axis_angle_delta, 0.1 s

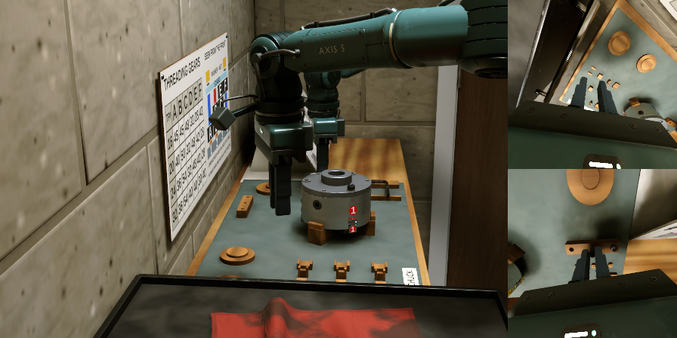R 501 -221 62, 0 -1 -100, 19 -98 1, 11. L 527 280 168, 0 0 -100, 36 -93 0, 21. Base. Camera 406 1196 505, 16 -94 -30, -99 -16 -3

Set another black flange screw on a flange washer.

right position: -0.1 0.1 4.1; gripper: 0.0
left position: 0.0 0.0 0.0
base: 0.0 0.0 0.0
